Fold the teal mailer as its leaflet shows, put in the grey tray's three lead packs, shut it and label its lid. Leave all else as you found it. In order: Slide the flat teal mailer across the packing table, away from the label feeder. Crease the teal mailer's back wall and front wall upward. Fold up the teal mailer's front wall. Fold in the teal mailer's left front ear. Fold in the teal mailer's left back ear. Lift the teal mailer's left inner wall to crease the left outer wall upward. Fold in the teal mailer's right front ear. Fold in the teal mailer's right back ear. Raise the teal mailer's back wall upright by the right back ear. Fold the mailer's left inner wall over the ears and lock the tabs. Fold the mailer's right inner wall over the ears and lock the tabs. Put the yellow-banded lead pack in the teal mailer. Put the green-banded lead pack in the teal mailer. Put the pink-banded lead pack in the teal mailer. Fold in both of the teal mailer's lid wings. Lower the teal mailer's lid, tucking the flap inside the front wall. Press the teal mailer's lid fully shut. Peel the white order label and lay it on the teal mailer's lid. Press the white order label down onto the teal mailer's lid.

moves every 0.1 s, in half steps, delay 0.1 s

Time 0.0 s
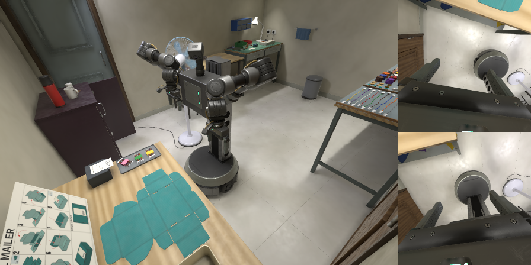C536 R446644517500600500441500580110e405563565 L509649415500600500441500580110e562571446

hold
R500498500 L500498500
R500492500e500492500 L500492500e500492500
R500484500e500484500 L500484500e500484500
R501476502e500476500 L500476500e500476500
R499470503e500468500 L501468502e500468500
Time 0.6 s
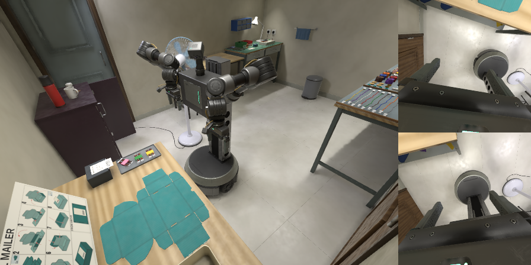C536 R446643517500600500441500580110e405562565 L509648415500600500441500580110e562569447

R499460503e500460500 L501460502e500460500
R498454501e500454500 L500454500e500454500
R500448500e501452502 L500448500e498450501
R500444500e502448503 L498444501e498448504
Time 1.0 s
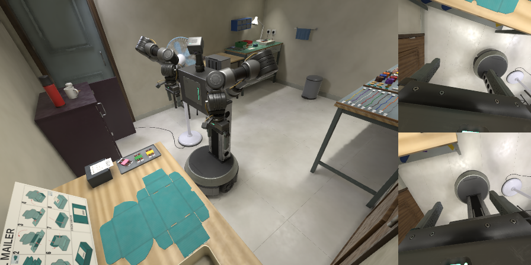C536 R446635517500600500441500580110e405554565 L509640415500600500441500580110e562562447

R500444500e502448503 L498444501e499448503
R500448500e501450502 L499448503e501450502
R500452500e500452500 L501452502e500454500
R500454500e500454500 L500452500e500454500
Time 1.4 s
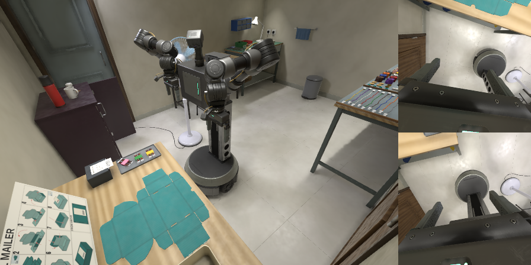C536 R446625517500600500441500580110e405545566 L509630415500600500441500580110e562552447

R500456500e499456498 L500456500e499456498
R500454500e500456500 L500456500e500454500
R500456500e500456500 L500456500e500456500
R500456500e500456500 L500456500e500456500
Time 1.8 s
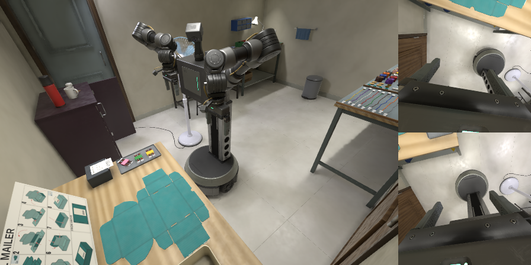C536 R446616517500600500441500580110e405536566 L509621415500600500441500580110e562543447

R500456500e500456500 L500454500e500456500
R500454500e500454500 L500454500e500454500
R500454500e500454500 L498454501e500454500
R501456502e499456498 L499456503e502456499
